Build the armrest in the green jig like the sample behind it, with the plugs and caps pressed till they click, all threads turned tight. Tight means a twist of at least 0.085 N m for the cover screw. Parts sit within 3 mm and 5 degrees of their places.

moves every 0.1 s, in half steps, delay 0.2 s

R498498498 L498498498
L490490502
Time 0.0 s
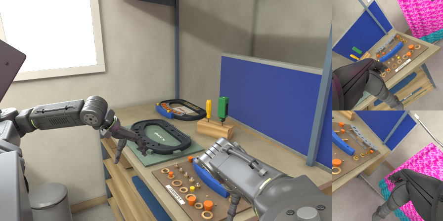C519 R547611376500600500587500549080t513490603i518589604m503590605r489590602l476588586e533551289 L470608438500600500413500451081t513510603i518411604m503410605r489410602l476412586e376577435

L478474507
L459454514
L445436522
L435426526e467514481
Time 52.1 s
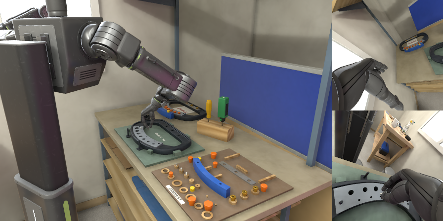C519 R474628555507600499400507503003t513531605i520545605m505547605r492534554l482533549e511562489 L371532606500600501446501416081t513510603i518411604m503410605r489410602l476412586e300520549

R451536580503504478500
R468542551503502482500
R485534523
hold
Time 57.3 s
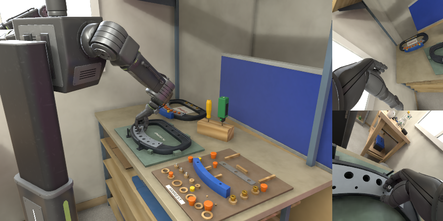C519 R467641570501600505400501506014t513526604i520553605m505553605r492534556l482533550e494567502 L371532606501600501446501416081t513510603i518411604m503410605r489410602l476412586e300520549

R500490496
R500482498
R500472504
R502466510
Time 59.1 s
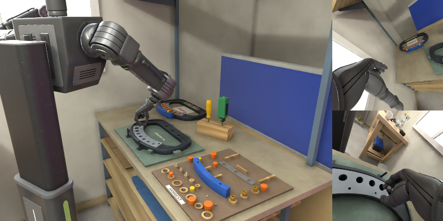C519 R467636571501600502400500506016t512525604i520554605m505554605r492534556l482533550e495566503 L371532606501600501446501416081t513510603i518411604m503410605r489410602l476412586e300520549

R500524490
R500516494
hold
hold
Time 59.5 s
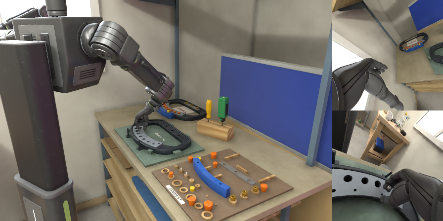C519 R467640570500600500400500506016t512525604i520554605m505554605r492534556l482533550e493567504 L371532606501600501446501416081t513510603i518411604m503410605r489410602l476412586e300520549

hold
hold
Rt500505500i500494500m500496500
hold
Ri500494500m500496500
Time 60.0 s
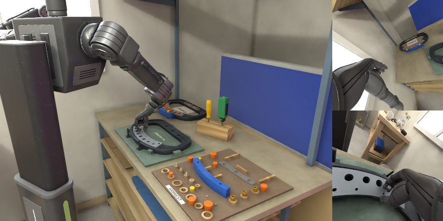C519 R467640570500600500400500506015t512526604i520553606m505553605r492534556l482533550e493567504 L371532606501600501446501416081t513510603i518411604m503410605r489410602l476412586e300520549

Rt500504500i500494499m500496500
Rt500504500i500494500m500496500
Rt500504500i500494500m500496500
Rt500504500m500495500
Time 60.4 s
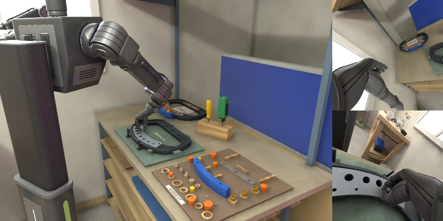C519 R467640570501600500400501506004t513530604i520546605m505549605r492534556l482533550e493567504 L371532606501600501446501416081t513510603i518411604m503410605r489410602l476412586e300520549

Rt500504500m500495500
Rt500502499i499498499m500499499
Rt500502499i499497499m500500499r500500499
Rt500503499i499496498m500500499l501500499
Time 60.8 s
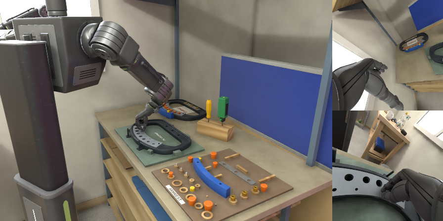C519 R467640570501600500400501506000t513534605i520542606m505543605r492534556l482533550e493567504 L371532606501600501446501416081t513510603i518411604m503410605r489410602l476412586e300520549

Ri500499499m500499500r500501498
Ri500499500
Rl500500499
hold
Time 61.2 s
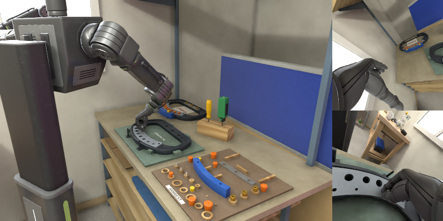C519 R467640570501600500400501506000t512535604i520541605m505544605r492534554l483533549e493567504 L371532606501600501446501416081t513510603i518411604m503410605r489410602l476412586e300520549

R500498500500500502500
R498498502
R498498504
R498500502
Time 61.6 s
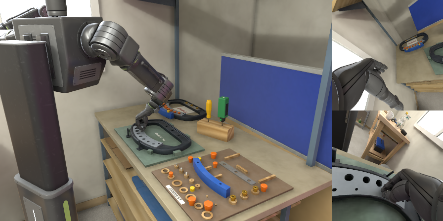C519 R466640570500600500400500506000t512535604i520542606m505544605r492534554l482533548e493567504 L371532606501600501446501416081t513510603i518411604m503410605r489410602l476412586e300520549

R500502500
hold
hold
hold
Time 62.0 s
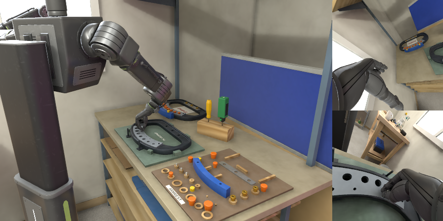C519 R466641571500600500400500506000t512535604i520542606m505544605r492534554l482533548e492567505 L371532606501600501446501416081t513510603i518411604m503410605r489410602l476412586e300520549

hold
Rt501499500i500502500m500502500
Rt500495500i500507500m500506500r500499501l500500501
Rt500492500i501510500m500508500r500500501
Rt500492500i500509500m500507500r500500502
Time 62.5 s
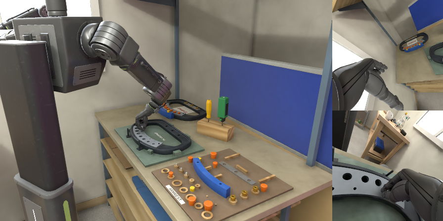C519 R466641571500600500400500506000t512534604i520543605m505545605r492534554l482533548e492567505 L371532606501600501446501416081t513510603i518411604m503410605r489410602l476412586e300520549

Rl500500501
hold
hold
hold
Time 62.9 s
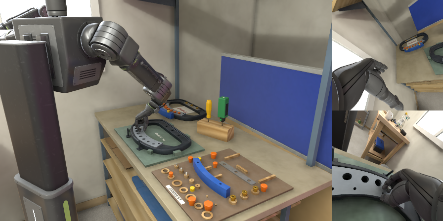C519 R466641571500600500400500506013t512527604i520552605m505552605r492534555l482533550e492567505 L371532606501600501446501416081t513510603i518411604m503410605r489410602l476412586e300520549

hold
hold
R500490498
R500480500
R502468504
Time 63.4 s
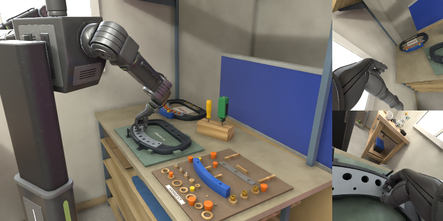C519 R466641571500600500400500506013t512526604i520552605m505552605r492534556l482533550e492567505 L371532606501600501446501416081t513510603i518411604m503410605r489410602l476412586e300520549

R502460510e516482509
R501458514
R501460514
hold
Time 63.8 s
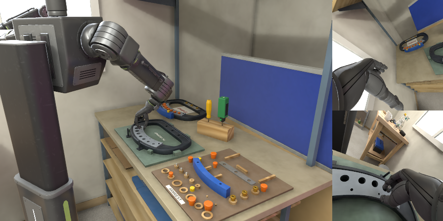C519 R466636572500600500400500506013t512526604i520552605m505552605r492534556l482533550e494565505 L371532606501600501446501416081t513510603i518411604m503410605r489410602l476412586e300520549

R502484502
hold
hold
hold
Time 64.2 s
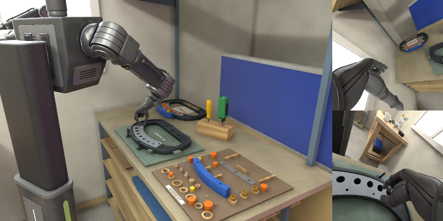C519 R466632574500600500400500506013t512526604i520552605m505552605r492534556l482533550e495563506 L371532606501600501446501416081t513510603i518411604m503410605r489410602l476412586e300520549

R500498498
R500500496t500499500i500501500m500501500
R502512490
R505528480
R505536478
R505536480
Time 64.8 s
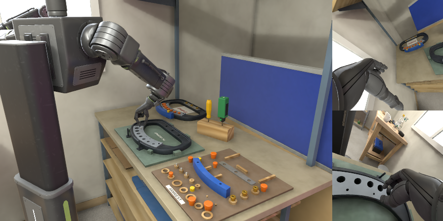C519 R467634573500600500400500506015t512525604i520553605m505553605r492534556l482533550e495564506 L371532606501600501446501416081t513510603i518411604m503410605r489410602l476412586e300520549

R503530486
R502526492
R500518494
hold
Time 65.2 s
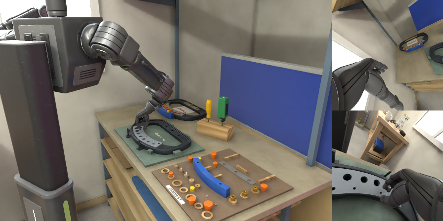C519 R467639571500600500400500506015t512525604i520553605m505553605r492534556l482533550e493566505 L371532606501600501446501416081t513510603i518411604m503410605r489410602l476412586e300520549

hold
hold
hold
Rt500505500i500494500m500496500
hold
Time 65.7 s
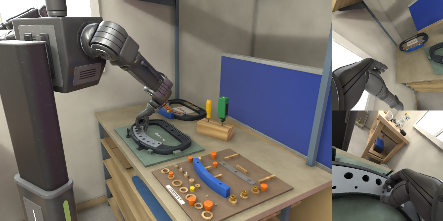C519 R467640571500600500400500506015t512525604i520553605m505553605r492534556l482533550e492566505 L371532606501600501446501416081t513510603i518411604m503410605r489410602l476412586e300520549

Ri500494499m500496500
Rt500504500i499494499m500496500
Rt500504500i500494500m500496500
Rt500504500i500496500m500496500
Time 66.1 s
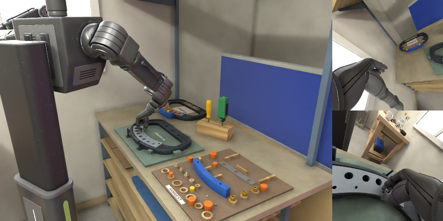C519 R467640571500600500400500506005t513530604i520547605m505549605r492534556l482533550e492566505 L371532606501600501446501416081t513510603i518411604m503410605r489410602l476412586e300520549

Rt500504500i500497500m500496500
Rt500504500m500496500
Rt500501500i499499500m500500499r500500499
Rt500501499l500500499
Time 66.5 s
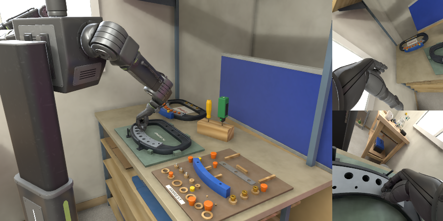C519 R467640571500600500400500506000t513533605i520543605m505545605r492534556l482533550e493566505 L371532606501600501446501416081t513510603i518411604m503410605r489410602l476412586e300520549

Rm500501499r500500498
Rt500502499i500497499m500499500
hold
hold
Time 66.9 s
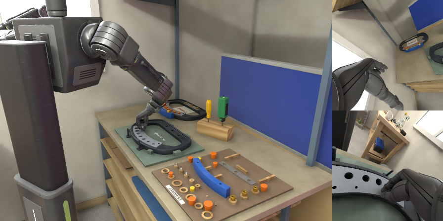C519 R467640571500600500400500506000t513534604i520542606m505545604r492534554l482533549e493566505 L371532606501600501446501416081t513510603i518411604m503410605r489410602l476412586e300520549

R498498498t500502500
R496498498
R494498498
R494498498
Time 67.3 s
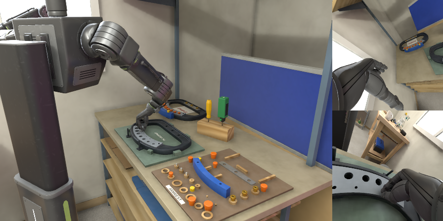C519 R467640571500600500400500506000t513534604i520540605m505545605r492534554l482533549e492566505 L371532606501600501446501416081t513510603i518411604m503410605r489410602l476412586e300520549

R496500498
R498502498m500499500
hold
hold
